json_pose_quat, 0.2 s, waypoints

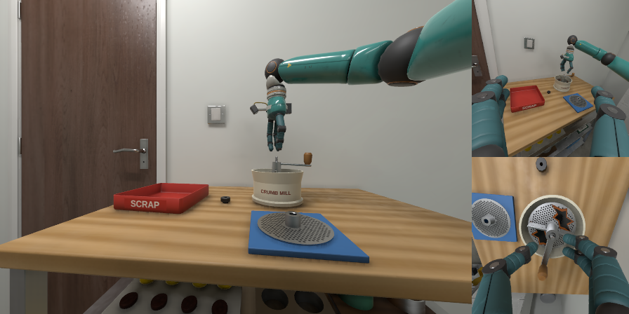R 575 -365 177, -1 0 -100, 91 -42 0, 39, tips 0 -29 145, 12 28 147, -12 27 147. L 440 180 318, 48 -87 -7, -87 -49 8, 126, tips 0 75 145, 12 -74 147, -12 -74 147. Base. Head -25 0. Camera 178 -38 141, 91 -42 0, -42 -91 0
{"right": {"position": [0.575, -0.365, 0.177], "rotation": [0.000, 0.843, 0.537, -0.003], "gripper": 0.039, "thumb": [0.000, -0.029, 0.145], "index": [0.012, 0.028, 0.147], "middle": [-0.012, 0.027, 0.147]}, "left": {"position": [0.440, 0.180, 0.318], "rotation": [0.371, 0.645, -0.344, 0.573], "gripper": 0.126, "thumb": [0.000, 0.075, 0.145], "index": [0.012, -0.074, 0.147], "middle": [-0.012, -0.074, 0.147]}, "base": [0.000, 0.000, 0.000], "head": [-0.436, 0.001]}

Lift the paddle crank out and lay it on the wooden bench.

{"right": {"position": [0.575, -0.365, 0.174], "rotation": [0.001, 0.843, 0.538, -0.003], "thumb": [0.000, -0.028, 0.145], "index": [0.012, 0.027, 0.147]}, "left": {"position": [0.440, 0.179, 0.318]}, "head": [-0.436, 0.000]}
